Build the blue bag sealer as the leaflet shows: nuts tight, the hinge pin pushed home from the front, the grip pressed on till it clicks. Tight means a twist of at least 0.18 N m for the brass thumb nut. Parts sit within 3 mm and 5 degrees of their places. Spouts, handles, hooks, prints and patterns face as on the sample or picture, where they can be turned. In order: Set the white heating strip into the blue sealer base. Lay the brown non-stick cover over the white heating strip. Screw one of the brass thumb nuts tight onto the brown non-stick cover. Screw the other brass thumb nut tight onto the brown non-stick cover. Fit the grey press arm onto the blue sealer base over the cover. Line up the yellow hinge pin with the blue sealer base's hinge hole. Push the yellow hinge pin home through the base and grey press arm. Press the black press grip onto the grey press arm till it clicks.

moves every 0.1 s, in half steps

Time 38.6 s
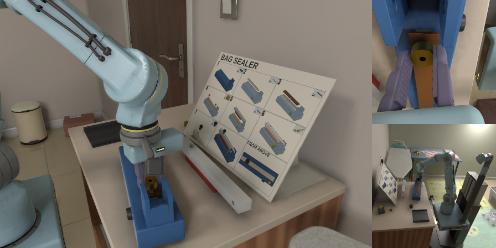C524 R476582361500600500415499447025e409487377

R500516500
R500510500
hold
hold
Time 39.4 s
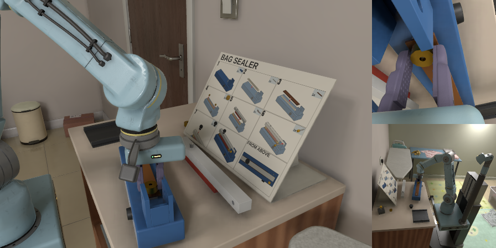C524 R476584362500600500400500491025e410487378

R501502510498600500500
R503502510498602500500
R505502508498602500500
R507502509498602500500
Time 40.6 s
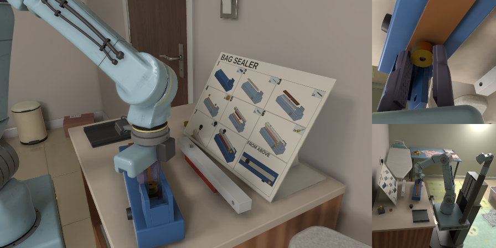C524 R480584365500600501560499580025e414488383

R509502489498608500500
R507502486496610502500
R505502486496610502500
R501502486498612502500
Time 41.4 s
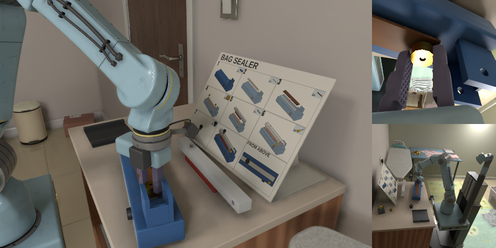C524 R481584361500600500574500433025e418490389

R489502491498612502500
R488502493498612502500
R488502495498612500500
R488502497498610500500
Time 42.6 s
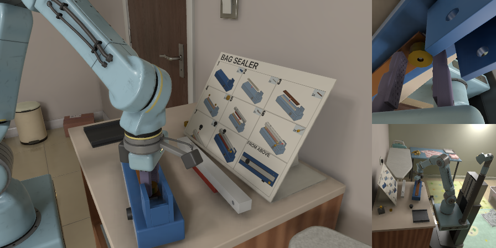C524 R478584359500600500480500402032e418490395

R506498498500448500500
R510500499502420500500
R512500501502400500500
R514500505500392500500
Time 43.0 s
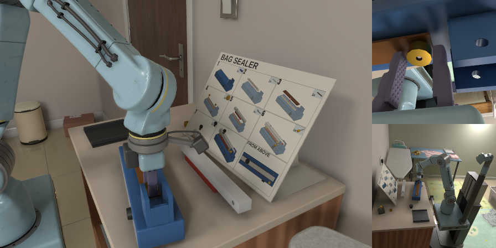C524 R480584359500600500543500410032e418490392

R513500509500388500500
R509500511502388500500
R507500511502388500500
R505500512500388500500
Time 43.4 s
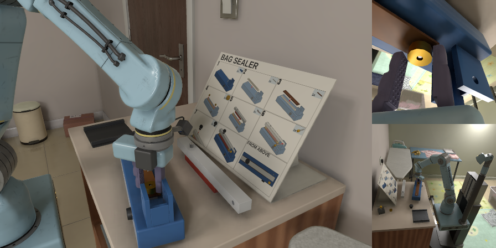C524 R482584362500600500596500472032e418490388

R503500514500388500500
R499500514502388500500
R495500514502390500500
R493500512500390500500
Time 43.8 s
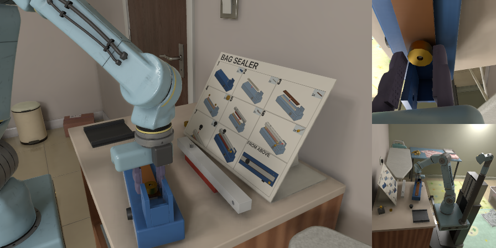C524 R482584365500600500585500553032e416489385

R491500511500392500500
R489500507500392500500
R488500505502392500500
R488500503502394502500
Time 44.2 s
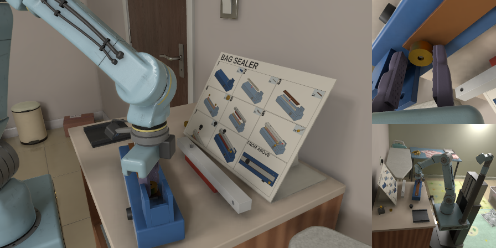C524 R479584366500600500519500598032e414488383

R488500501500398500500
R488500499500400500500
R486500495500402500500
R488500493502402500500
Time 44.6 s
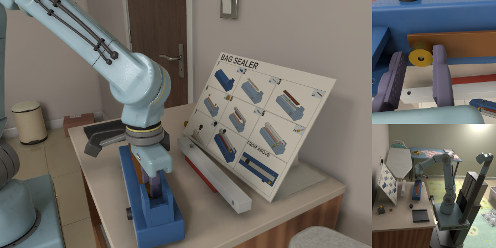C524 R477584366500600499447500585032e411487381

R490500493502402500500
R493500491502402500500
R495500490502404500500
R495500488500402500500
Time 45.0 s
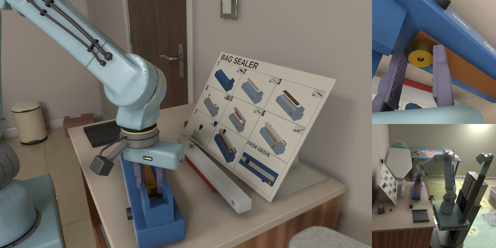C524 R475584364499600500404499527032e410487379

R499500488500402498500
R503498490502402500500
R505500490502416500500
R504500494500452500500
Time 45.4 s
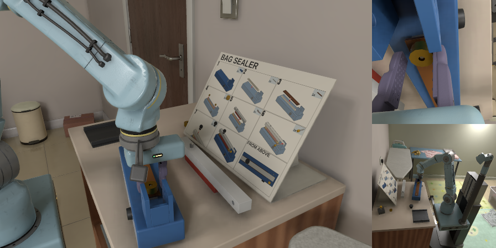C524 R476584362500600500407500463032e410487377

hold
hold
R500502504502530500469
R500502506502560500500
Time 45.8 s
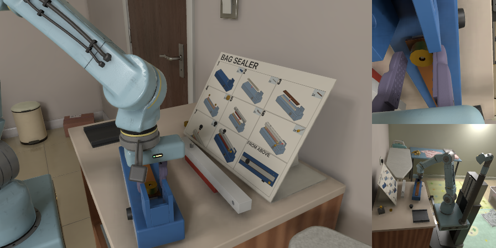C524 R476584362500600500403500474030e410487377

R501500508500580500500
R501500510500590500500
R503500510500596500500
R505500510498598502500
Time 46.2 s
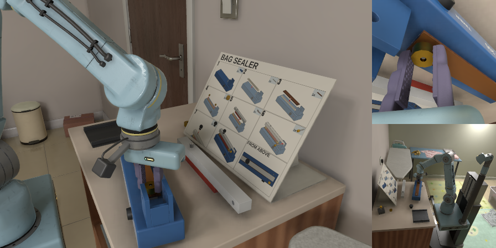C524 R476584364500600501409500541023e410487379

R505500510498598502500
R507500509498598500500
R510500507500598502500
R512500505500600502500
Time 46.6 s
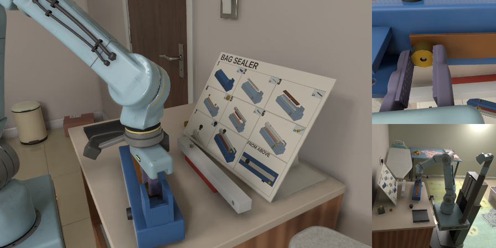C524 R477584365500600501461499592023e411487381

R512500503498602502500
R512500501498600502500
R512500499498602502500
R512500495498604500500
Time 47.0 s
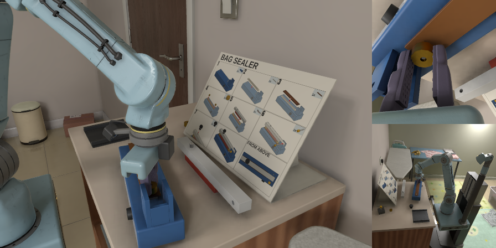C524 R479584366500600501536499593023e414488383

R513500493498604500500
R511500491498606502500
R509500489498608502500
R507500488498608502500
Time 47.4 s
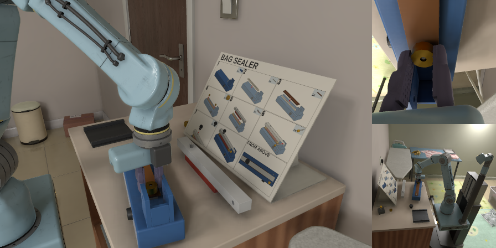C524 R481584364500600501592499539023e416489385

R505500486498608502500
R501500486498608502500e508502507
R499500486498610502500
R497500486498610504500
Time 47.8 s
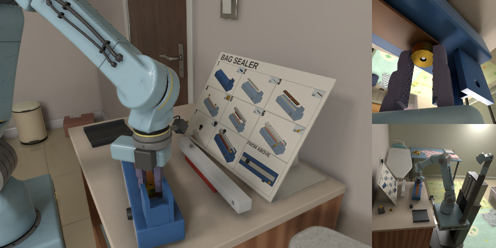C524 R481584362501600501591499458023e417489387

R493500487498612504500
R491500489500612502500
R489500491500614502500
R488500493500612502500
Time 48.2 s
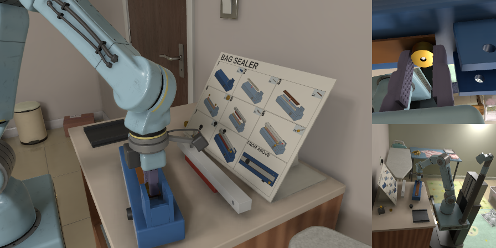C524 R480584360501600501529500404023e418490391

R486500495500612502500
R488500497500590504500
R492500499500546502500
R496500500500514502500
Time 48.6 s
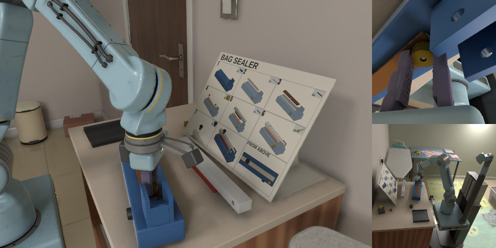C524 R478584360501600501477501403023e418490395

hold
hold
hold
R498500496500500502510
R498500496500494502509
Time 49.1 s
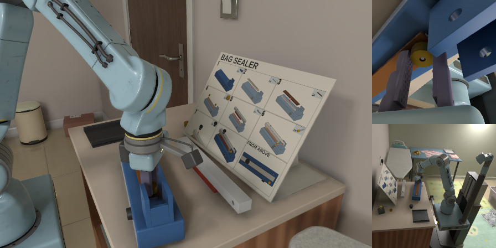C524 R478584359500600500477500403029e419490395

R502500496500470500500
R506500498500442500500
R510500499500416500500
R512500503502398500500
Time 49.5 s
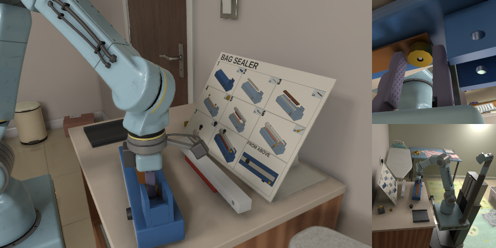C524 R480584359500600500526500404032e419490393

R514500505502388500500
R512500507502388498500
R509500511502388498500
R507500513500390500500
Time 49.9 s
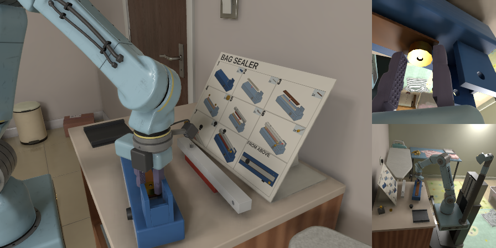C524 R482584361500600501590500455032e419490388

R505500514500388500500
R501500514502386500500
R497500512502386498500
R497500514500390498500
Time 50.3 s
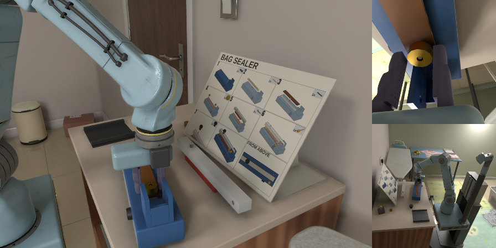C524 R482584364500600501592500538032e417489386

R493500512500390500500
R491500509500392500500
R489500507502394498500
R487498507502394500500
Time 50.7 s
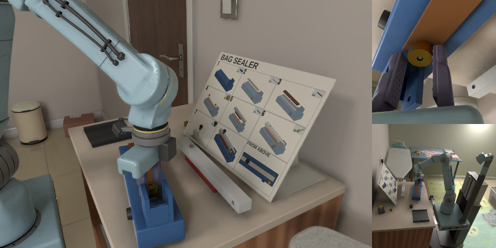C524 R480584366500600501535499594032e415488383

R486500503500396500500
R486500501500398498500
R488500497502396498500
R488500495502398500500
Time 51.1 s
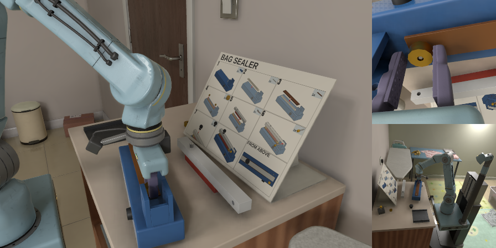C524 R477584366500600501459499591032e412487381

R488500493500400500500
R491500491500400498500
R493500489502402498500
R495500490502402500500
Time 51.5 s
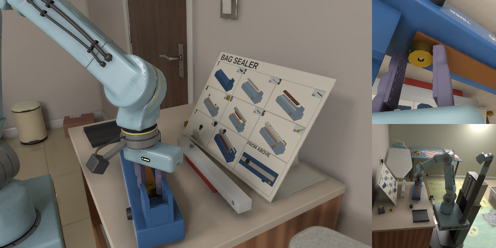C524 R475584364500600501408500540032e410487379

R497500490500402500500
R501500488500402498500
R503500488502404498500
R505500492502426500500
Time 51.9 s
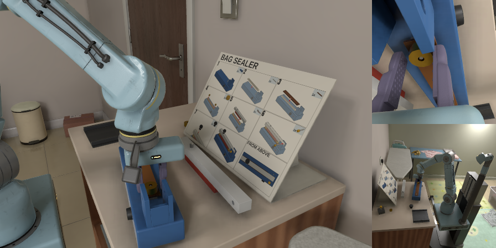C524 R475584362500600501405500470032e410487377

R502500496500464500500
R500500498500490500500
R500500500
hold
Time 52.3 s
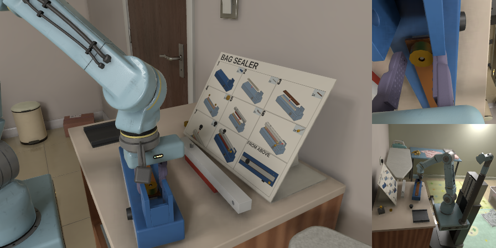C524 R476584361500600501408500461032e410487376

R500500502500516500468
R500500504498542500500
R500500506498568500500
R501500510498586500500
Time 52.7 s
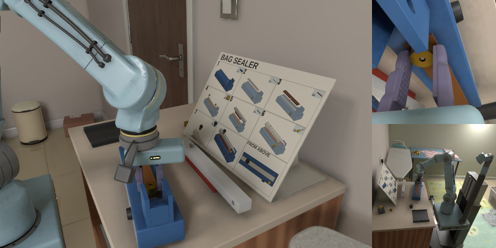C524 R476584363500600500400500498025e410487377

R503500510498594500500
R505500508498596500500
R505500508500598500500
R508500507498598500500
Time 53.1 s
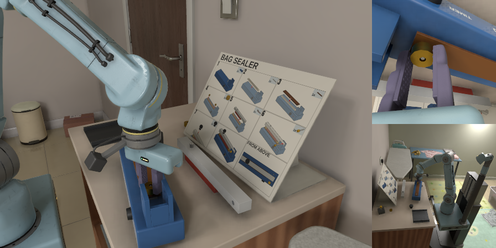C524 R476584365500600500424500565024e411487380

R510500507498600500500
R512500505498600500500
R512500503498600500500
R512500499498600500500
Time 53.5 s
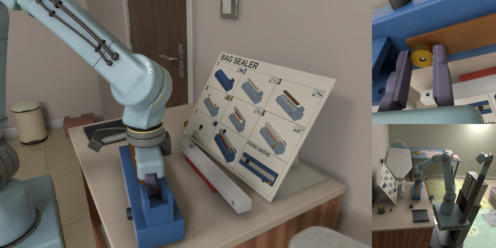C524 R478584366500600501489499599024e412488382

R512500497498602500500
R512500495498604500500
R511500493498604502500
R511500491498606502500
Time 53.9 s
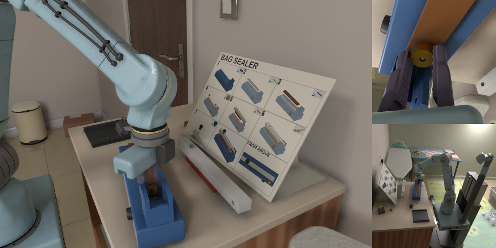C524 R480584365500600501562499578024e415488384

R509500489498608502500
R507500486498608502500e510504505
R505500486498608502500
R501500486498606502500
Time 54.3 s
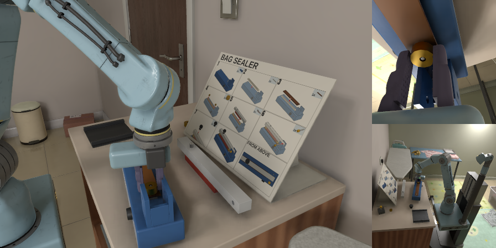C524 R482584363501600501600499508024e416489385

R499500486498608504500
R497500486498610504500
R493500487498612502500
R491500487500612502500
